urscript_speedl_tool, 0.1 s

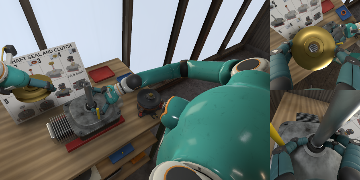R -170 573 446, -85 47 -24, -42 -31 85, 39, tips 0 -27 131, 12 32 135, -12 26 130. L -296 365 344, 1 85 53, 100 -1 0, 99, tips 0 56 146, 12 -59 147, -12 -61 147. Base. Camera 708, 5 71 70, 100 -7 0

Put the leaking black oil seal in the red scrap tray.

speedl(in_tool([0.000, 0.000, 0.000, 0.00, 0.00, 0.00]), a=5) # right
rq_move(155) # right
set_thumb([0.000, -0.037, 0.009]) # right
set_index([0.000, 0.029, 0.034]) # right
set_middle([0.000, 0.044, 0.027]) # right
speedl(in_tool([0.000, 0.000, 0.000, 0.00, 0.00, 0.00]), a=5) # left
rq_move(86) # left
set_thumb([0.000, 0.000, 0.000]) # left
set_index([0.000, 0.000, 0.000]) # left
set_middle([0.000, 0.000, 0.000]) # left
set_base([0.000, 0.000, 0.00])
